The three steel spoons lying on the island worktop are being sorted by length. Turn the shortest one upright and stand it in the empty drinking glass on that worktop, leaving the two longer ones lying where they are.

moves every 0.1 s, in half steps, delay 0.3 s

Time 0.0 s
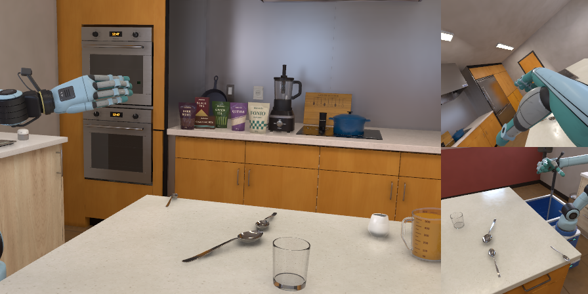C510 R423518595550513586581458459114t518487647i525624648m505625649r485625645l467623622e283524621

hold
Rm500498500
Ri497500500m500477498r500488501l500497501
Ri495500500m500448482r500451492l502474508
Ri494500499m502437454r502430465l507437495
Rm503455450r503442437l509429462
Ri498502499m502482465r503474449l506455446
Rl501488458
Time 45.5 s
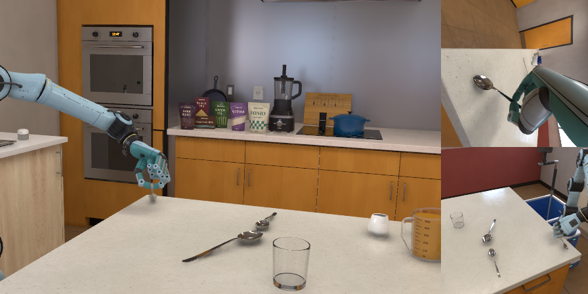C510 R449597634506576435600499508000t521545628i522565629m508553579r488550570l475548564e337514598

R500484500497500500500
R500494500
hold
hold
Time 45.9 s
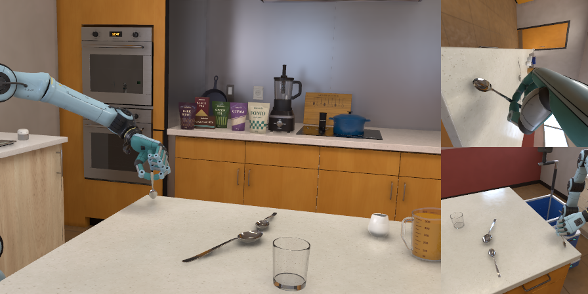C510 R449590636507568427600499509000t521545628i522564629m508553579r488550570l475548564e339514602

R511484482
R524466461498502501500
R540448436
R551444421497504500500
R558444408
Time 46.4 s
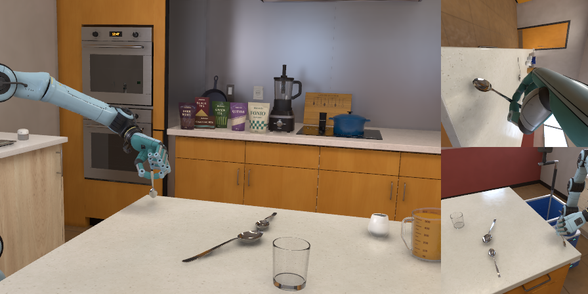C510 R449589635506568427600500508000t521545628i522564629m508553579r488550570l475548564e339514601

R561450402
R562456401496502498500
R564460400
R565466398496502498500
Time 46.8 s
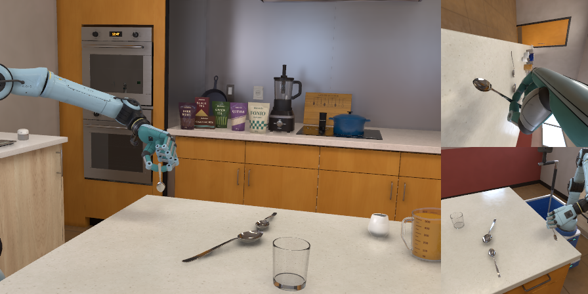C510 R458579622504567426600500506000t521545628i522564629m508553579r488550570l475548564e339513598

R566466395496502498500
R567472397496502498500
R566474395496502498500
R566476395496502498500
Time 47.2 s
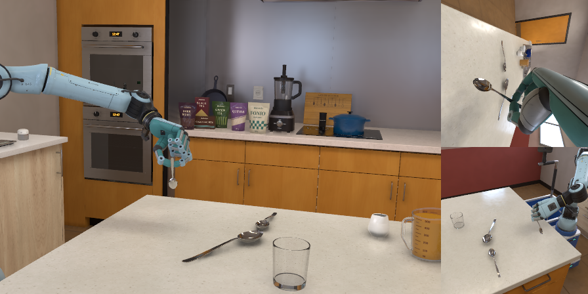C510 R469572603503566425600500504000t521545628i522564629m508553579r488550570l475548564e340513596

R566478395496502498500
R568480396496502498500
R567482394494502500500
R567484394
